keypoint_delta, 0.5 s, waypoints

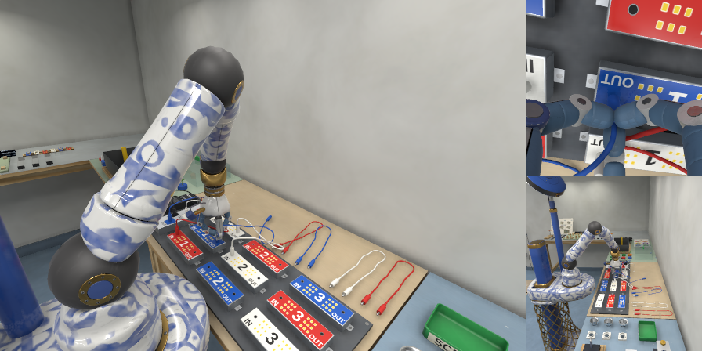R -141 481 678, -1 100 0, -38 -1 93, 3, tips 0 -9 131, 7 5 132, -9 6 132. Base. Camera 538, 1 37 93, 100 -1 0

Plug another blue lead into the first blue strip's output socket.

R501506503509500474489500522t500486502i513508501m490506501 B500500500
